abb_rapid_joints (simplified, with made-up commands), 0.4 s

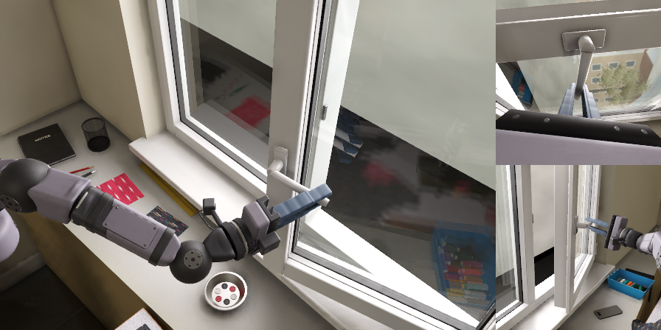R joints 63 61 52 110 55 -16, 583 -570 1270, 97 -23 4, -9 -22 97, 17. Torso joints 910. Camera 84 -879 1910, 50 51 -70, 72 -70 1
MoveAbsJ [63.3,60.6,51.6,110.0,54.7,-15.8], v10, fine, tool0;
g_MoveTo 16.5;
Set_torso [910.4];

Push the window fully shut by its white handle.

MoveAbsJ [54.3,58.6,54.1,128.4,44.0,-35.5], v200, fine, tool0;
g_MoveTo 0.1;
